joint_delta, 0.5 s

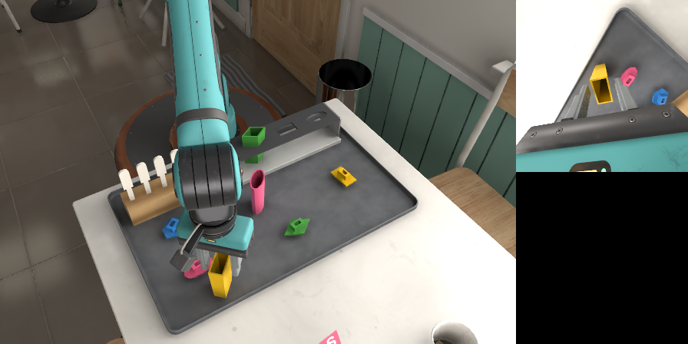R joints 27 13 99 0 68 -158, 691 -318 81, 0 0 -100, -76 -65 0, 44. Camera 1082 -497 770, -56 38 -73, 57 82 -2

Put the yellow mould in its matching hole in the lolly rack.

R500496493501512505476
